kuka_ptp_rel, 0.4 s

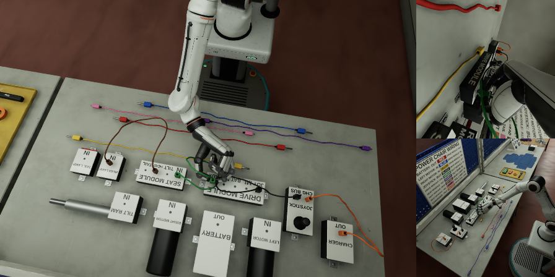R joints 12 36 109 -52 -63 -24, 779 36 919, 92 3 -40, -3 100 -1, 3, tips 24 50 154, 26 84 156, 9 64 89, -14 60 80, -31 59 73. Torso joints 505. Base. Camera 968 47 1790, -37 -6 -93, -18 98 1

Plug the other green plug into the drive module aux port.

PTP_REL {A1 -0.01, A2 0.17, A3 0.01, A4 0.14, A5 -0.06, A6 -0.18}
GRIP(0.0)
